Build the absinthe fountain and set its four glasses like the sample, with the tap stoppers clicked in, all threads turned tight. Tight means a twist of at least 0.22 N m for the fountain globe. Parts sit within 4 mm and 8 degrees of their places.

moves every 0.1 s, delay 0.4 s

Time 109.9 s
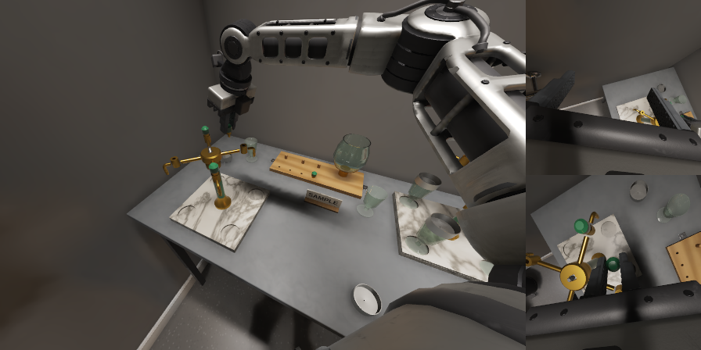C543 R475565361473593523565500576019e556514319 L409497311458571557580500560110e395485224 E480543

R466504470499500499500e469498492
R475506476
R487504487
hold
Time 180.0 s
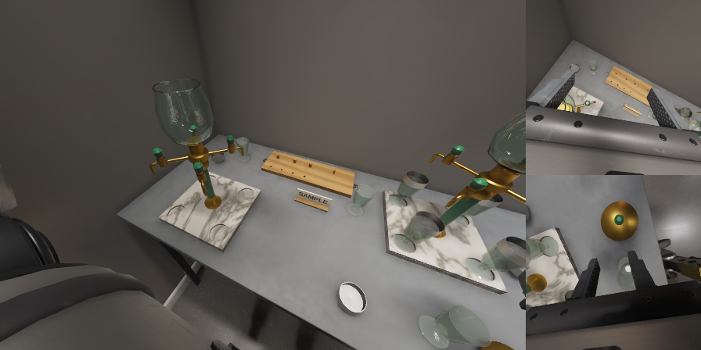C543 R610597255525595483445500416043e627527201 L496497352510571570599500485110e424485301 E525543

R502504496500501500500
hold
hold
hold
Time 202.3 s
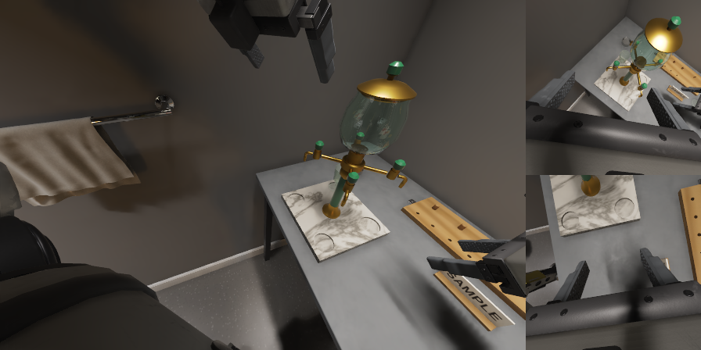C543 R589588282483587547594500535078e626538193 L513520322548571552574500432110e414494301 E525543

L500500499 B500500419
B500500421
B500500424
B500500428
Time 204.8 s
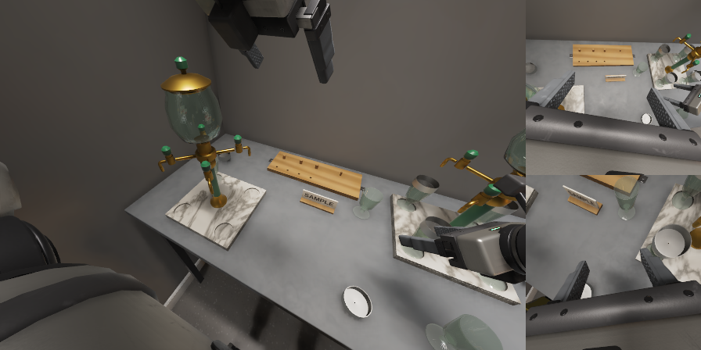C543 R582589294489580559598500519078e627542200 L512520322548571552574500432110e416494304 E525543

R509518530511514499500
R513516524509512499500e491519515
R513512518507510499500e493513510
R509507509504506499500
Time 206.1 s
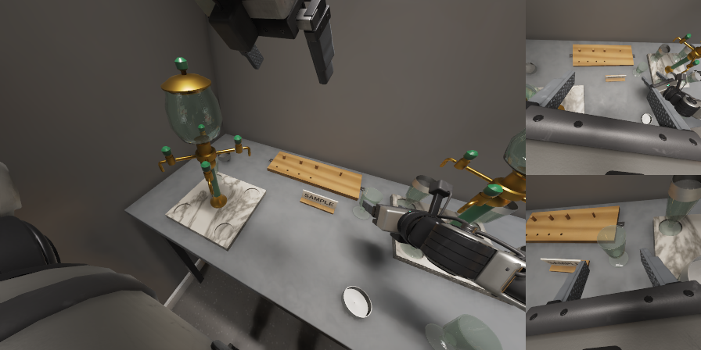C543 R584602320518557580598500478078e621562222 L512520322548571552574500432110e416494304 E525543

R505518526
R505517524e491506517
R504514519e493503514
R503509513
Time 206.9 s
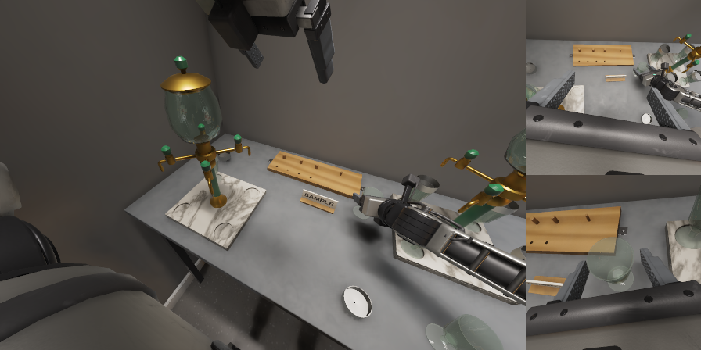C543 R588614338518557580598500478078e615567233 L512520322548571552574500432110e416494304 E525543

R500500500500500500471
hold
hold
hold
R500495500
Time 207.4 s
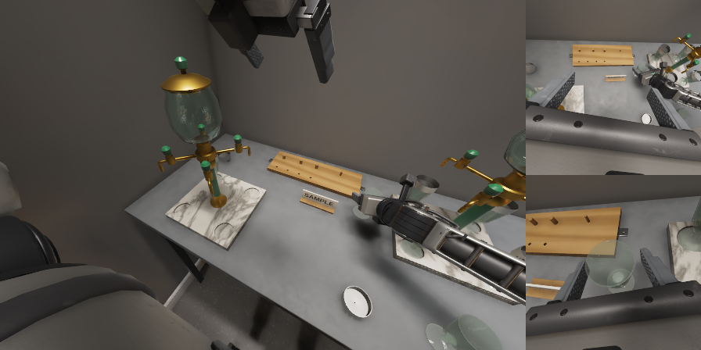C543 R588615339518557580598500478078e614567235 L512520322548571552574500432110e416494304 E525543

R500485500
R494473501501498500500
R482465502501493500500
R469463505500490500500
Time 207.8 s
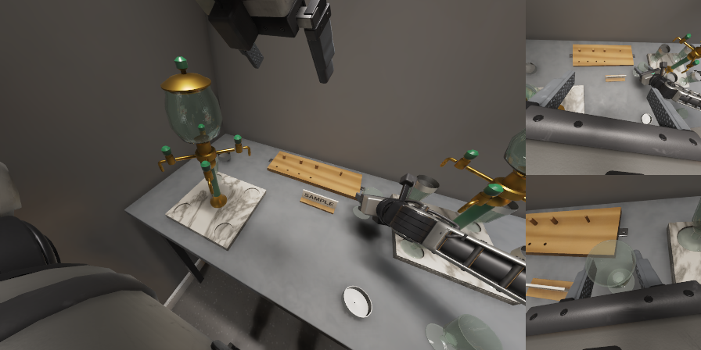C543 R588615339518557580598500478054e614567235 L512520322548571552574500432110e416494304 E525543

R457468507500488500500e497484518
R448475509500488500500e491488524
R445481509500488500500e486494526
R442486509501487500500e483497527
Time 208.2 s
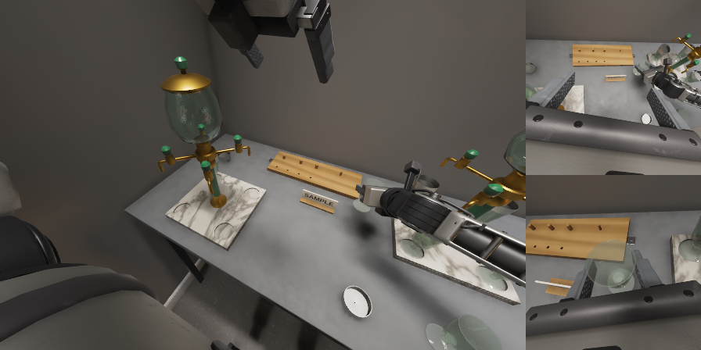C543 R584603340513557581599500484054e615563235 L512520322548571552574500432110e416494304 E525543

R442491510501487500500e479499528
R442496511500488500500e476501528
R442501511500488500500e473502527
R442506510500488500500e472503525
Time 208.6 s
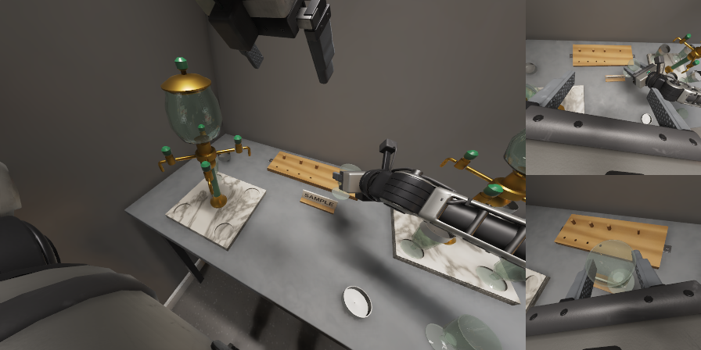C543 R562593344498557582600500502054e612558244 L512520322548571552574500432110e416494304 E525543

R443509510500488500500e469504524
R444511510500487500500e467505522
R444513510500487500500e465503521
R444515510500488500500e463503519
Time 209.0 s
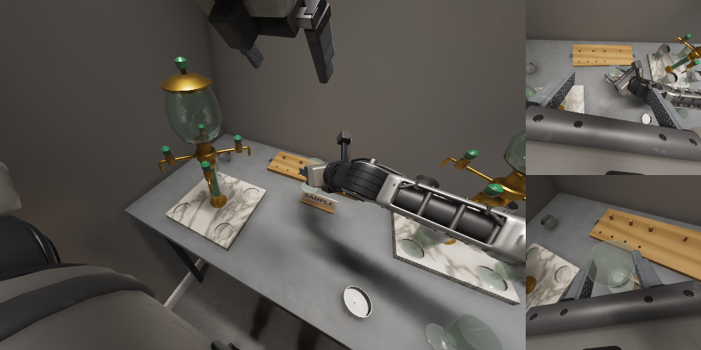C543 R536592349483557581598500521054e602559256 L512520322548571552574500432110e416494304 E525543

R444516510500488500500e460502518
R449516509499489500500
R458514508499490500500
R473509505500493500500
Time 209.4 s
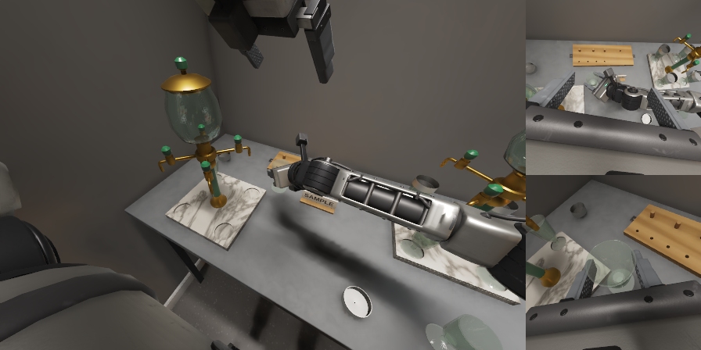C543 R512598354469557576592500538054e588560266 L512520322548571552574500432110e416494304 E525543

R489504502
hold
R501500500
hold
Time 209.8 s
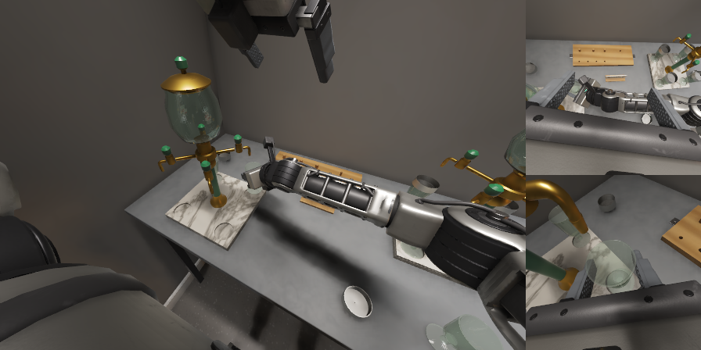C543 R492604358457558570585500552054e571560273 L512519322548571552574500432110e416494304 E525543

R500501500
R501503500
R501508500
R501514500
R500516500
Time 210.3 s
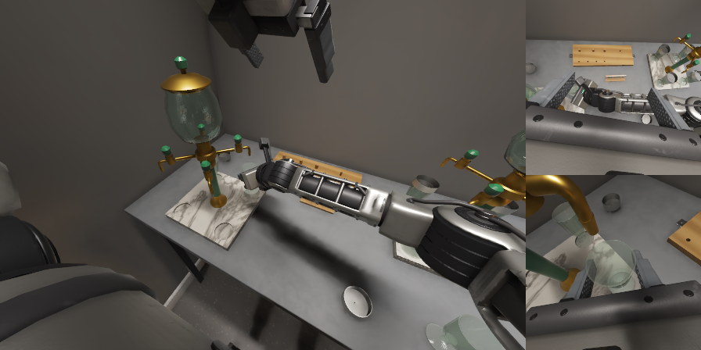C543 R490604358457557569585500553054e569561274 L512519322548571552574500432110e416494304 E525543

R500514500
R499508499
R500503499
hold
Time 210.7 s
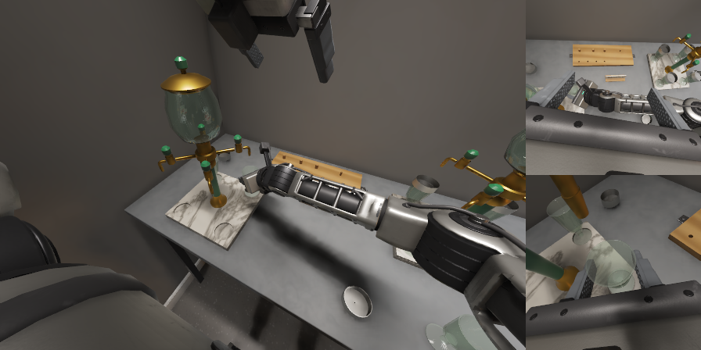C543 R491609358457557569585500553054e568563273 L512520322548571552574500432110e416494304 E525543

hold
R500502500500500500524 L500500500500500500468
hold
R500500500
hold
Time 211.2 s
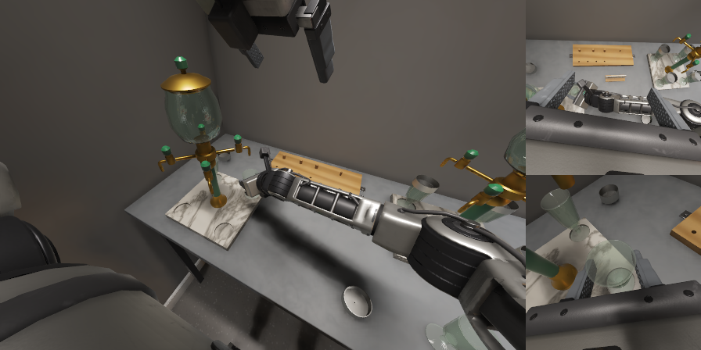C543 R491611358457557570585500553054e567565273 L512520322548571552574500432110e416494304 E525543

R504494494
R512485482e526494496
R522477473498502500500
R531475470496506498500
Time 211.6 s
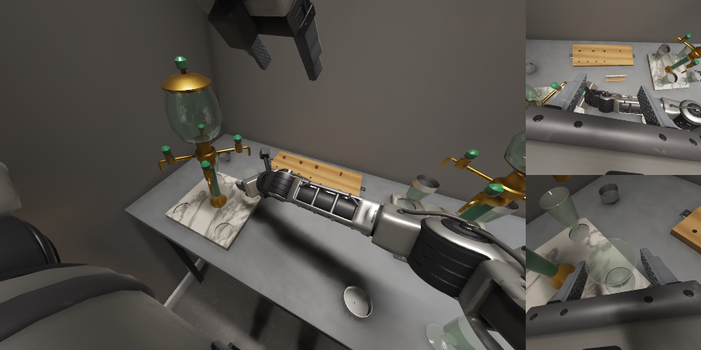C543 R491612358457557570585500553078e567565272 L512520322548571552574500432078e416494304 E525543

R539477476493510496500
R548482486491513496500
R554487498491515496500e526480493 L506506495500503500500
R557490506491516496500 L517517486500508500500
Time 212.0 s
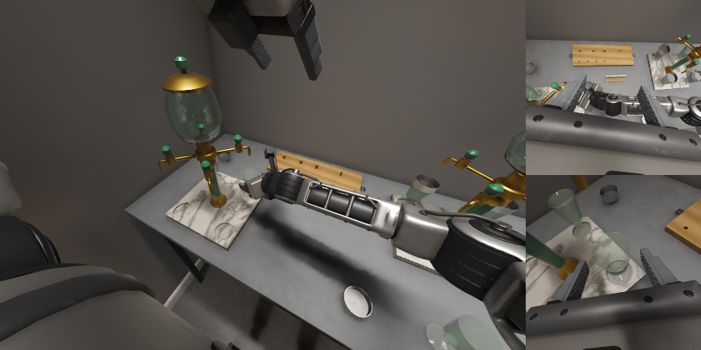C543 R495606351457558570585500552078e576563271 L512519322548571552574500432078e416494304 E525543

R557490510491516497500 L527527478500512500500
R557490512491515498500 L533532474500515500500
R556490512491515498500 L535534471500516500500e526498513
R555490511492515498500 L535535470500517500500e530497512
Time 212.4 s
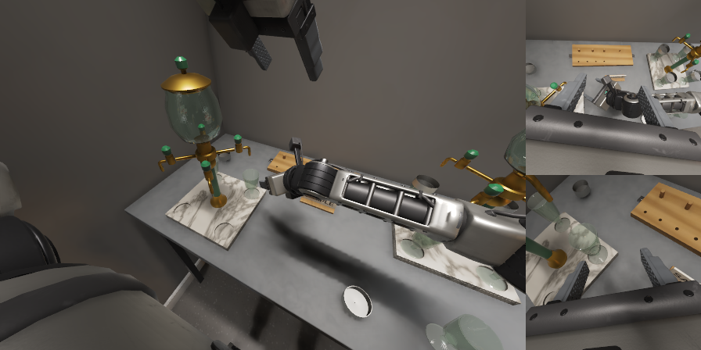C543 R515598345473567569593500536078e590557267 L513520321549571551572500431078e416494304 E525543

R555489510491515499500 L535535470500517500500
R556489509491515500500 L535534470499517500500
R551491508491514500500e505487498 L536535470499517500500
R543493507493512500500e501488502 L535535471499517500500
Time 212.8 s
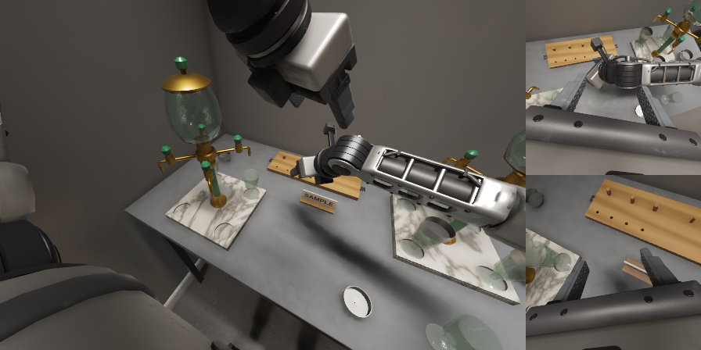C543 R539594349491577563599500514078e596550264 L526533310558571541557501418078e425494309 E525543

R528494505495508500500 L534535472500517501500
R512497503 L534534472500517501500e546514509
R502499501 L535535472500517500500e546517507
L534536472500517500500
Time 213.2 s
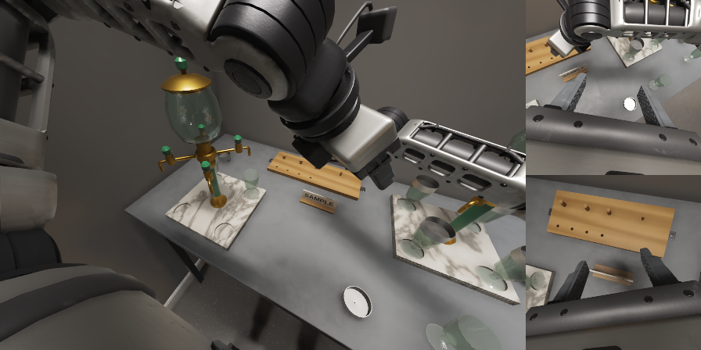C543 R562590352504584553600500493078e599545263 L541548297566571525535500406078e442495315 E525543

L533537473500517500500
L533537475500517500500
L533538476500517500500
L532538476500517500500e539524492
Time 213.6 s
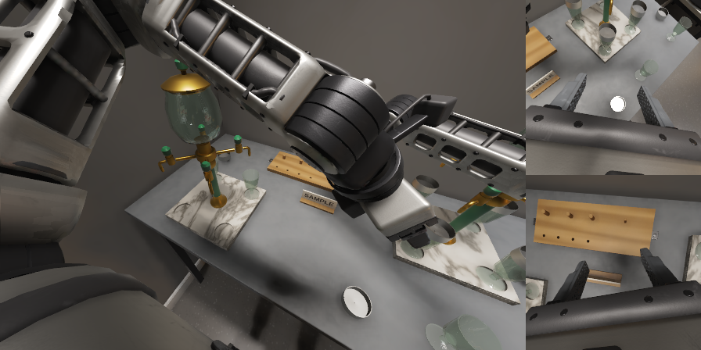C543 R569588354507587549599500486078e599543263 L556564285569572507510500401078e461501319 E525543

L531539476500518499500e537522489
L531540477500518498500e537520485
L528537480500516498500
L522531484500513499500
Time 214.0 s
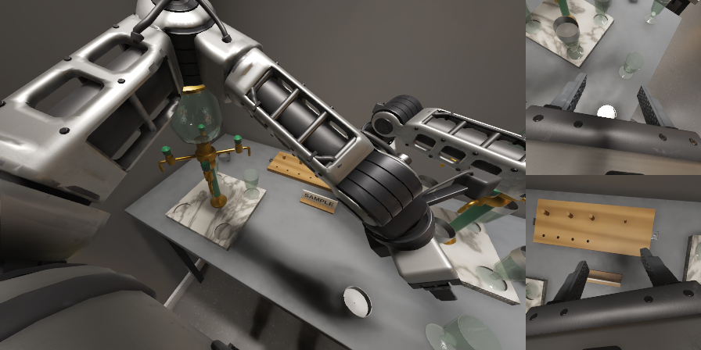C543 R569588354507587549599500486078e599543263 L570580273568572490485500401078e479513319 E525543

L515521491500508499500e520506486
L507509497e508505495
Le501503500
L500500501500500500500e499501501
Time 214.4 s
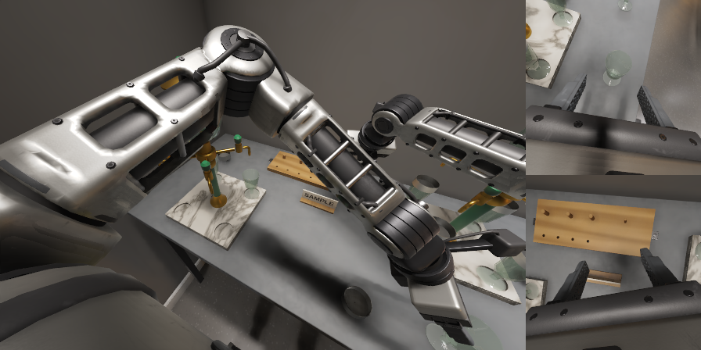C543 R569588354507587549599500486078e599543263 L583596262564571472460500408078e496520312 E525543

Le499501501
hold
hold
L509510496e506516498
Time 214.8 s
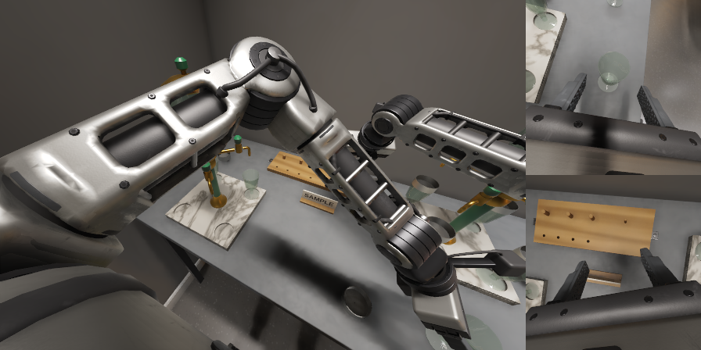C543 R569588354507587549599500486078e599543263 L587602259563571467453500412078e501522308 E525543

L519521492e513533494
L524526489e514542492
L523525490e511541490
L518521492e508536490
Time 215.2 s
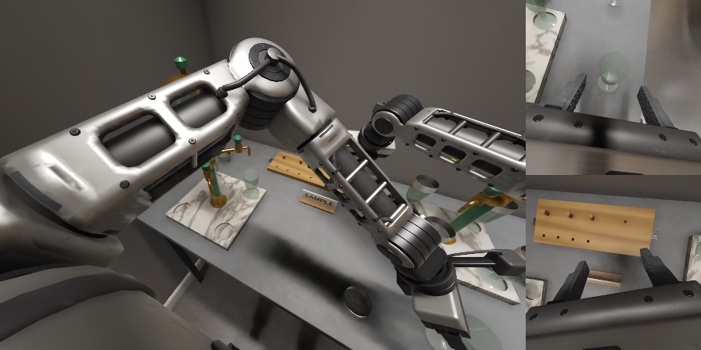C543 R569588354507587549599500486078e599543263 L587602259563571467453500412078e501523309 E525543

L513515494e505528492
L507508497e503516495
hold
hold
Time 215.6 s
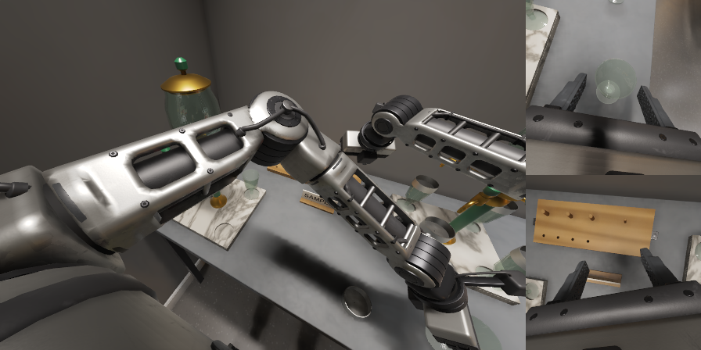C543 R569589354507587549599500486078e599543263 L595612255562571467453500412078e506538305 E525543

hold
L500500500500499500471
hold
L500500500
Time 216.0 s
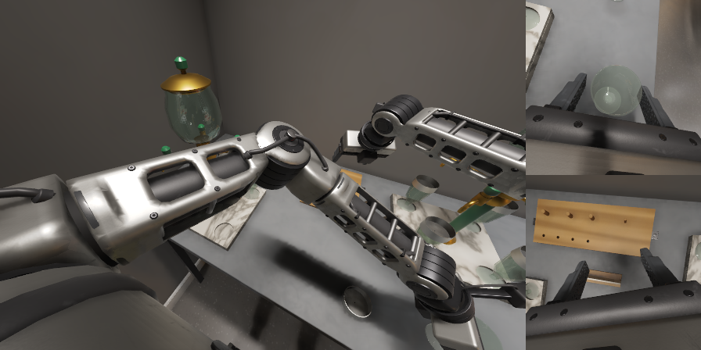C543 R569588354507587549599500486078e599543263 L599616254563571467453500412078e507546303 E525543

hold
L500498500
L500490500e496500504
L498481501500500501500e494498507
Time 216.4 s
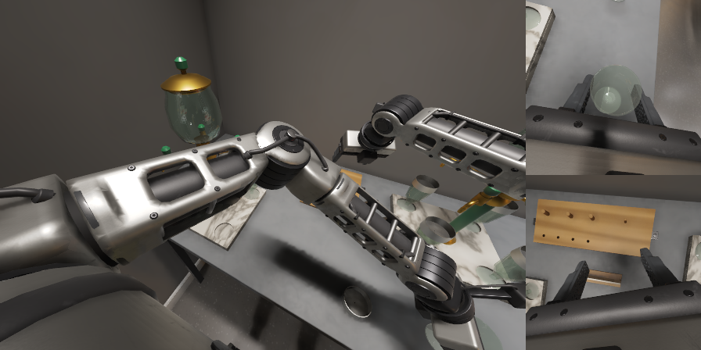C543 R569588354507587549599500486078e599543263 L599616254563571468454500411055e507546303 E525543

R500500500 L488473506503500506500e493483510
L477469513505500511500e490467513
L467469520506499513500
L460471525506500513500
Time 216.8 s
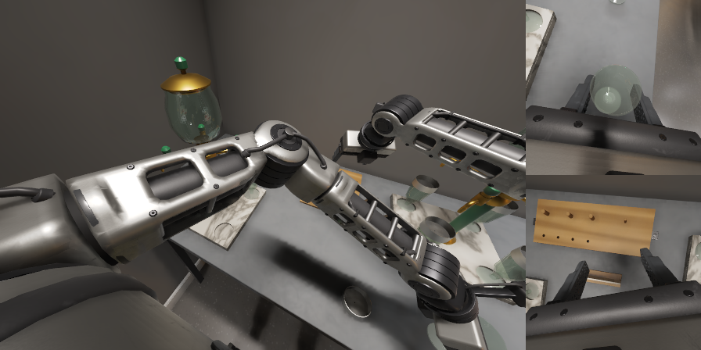C543 R569588354507587549599500486078e599543263 L599613254563571468454500411055e507546304 E525543

L457473529506501512500
L456475531505501511500e469471518
L457475533505501510500e467472516
L458475534505502510500e466476514
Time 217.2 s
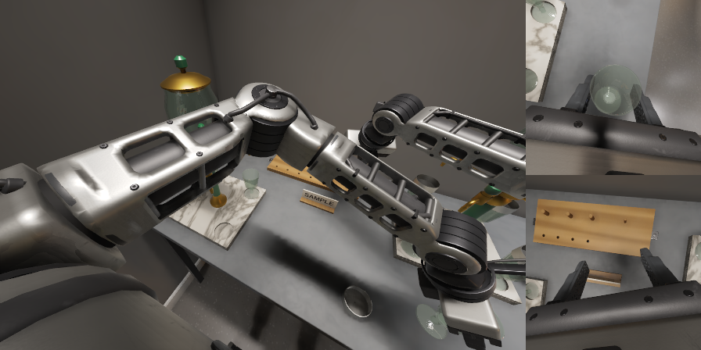C543 R569588354507587549599500486078e599543263 L588600260552582474455500411055e502534309 E525543

L459476535505502509500
L460477537504503509500
L461476538504503509500
L461476538504503508500e465485506
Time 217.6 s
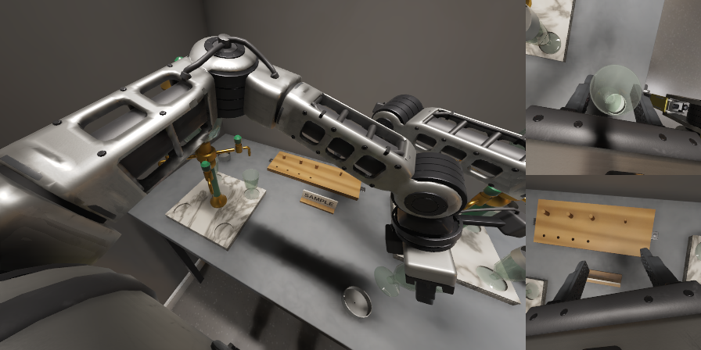C543 R569588354507587549599500486078e599543263 L570590274538590480453500412055e489522317 E525543

L462476539505504508500e465486504
L462477540505504508500e467488502
L463477540504504507500e468491501
L464477541504505506500e470492500
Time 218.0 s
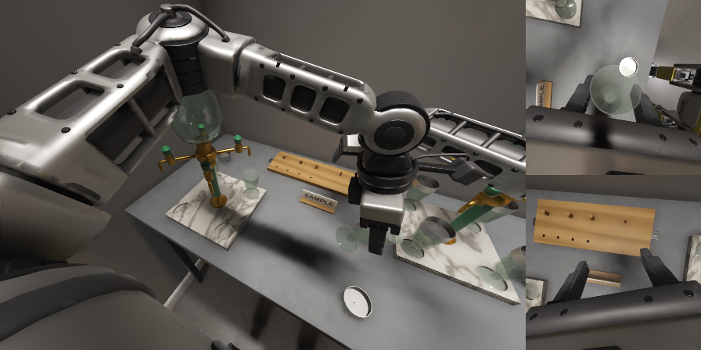C543 R569588354507587549599500486078e599543263 L553579289526595485450500414055e474516322 E525543

L465477542504505506500e473492498
L465477542504505506500
L465478542504505506500
L465479543504506505500
